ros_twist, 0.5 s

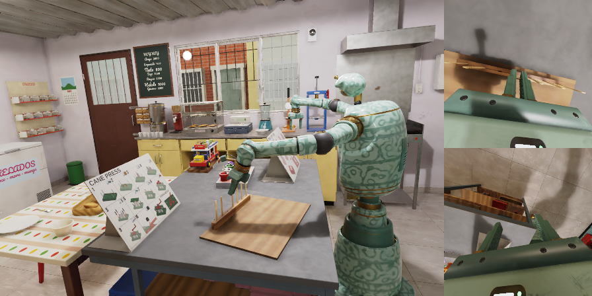R 592 -392 1077, 0 0 -100, -62 -78 0, 69. L 427 719 972, 42 5 -91, 13 -99 1, 9. Base. Camera -239 1610 1413, 61 -77 -21, -79 -61 -7

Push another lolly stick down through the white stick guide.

right_twist: {linear: {x: 0.000, y: 0.000, z: 0.000}, angular: {x: 0.00, y: 0.00, z: 0.00}}
right_gripper: {position: 0.069}
left_twist: {linear: {x: 0.000, y: 0.000, z: 0.079}, angular: {x: 0.00, y: 0.00, z: 0.00}}
left_gripper: {position: 0.000}
cmd_vel: {linear: {x: 0.000, y: 0.000}, angular: {z: 0.000}}
